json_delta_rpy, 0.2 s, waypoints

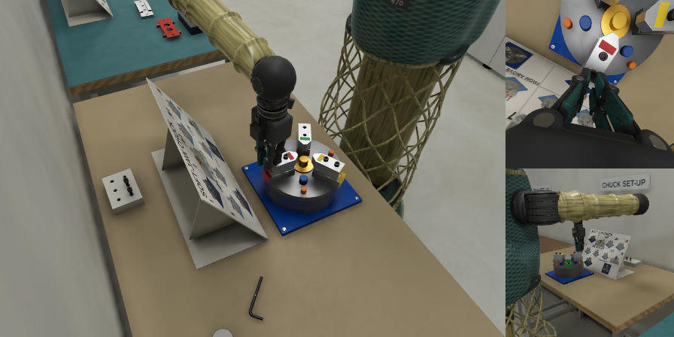R 686 -65 169, 0 1 -100, 27 96 1, 11. Base. Camera 1197 246 832, -53 -37 -76, -58 81 1

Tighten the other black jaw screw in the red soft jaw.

{"arm": {"position": {"x": -4.0, "y": -7.6, "z": -0.7}, "rotation": {"roll": 0.1, "pitch": 0.0, "yaw": -25.6}, "grip": 0.00}}
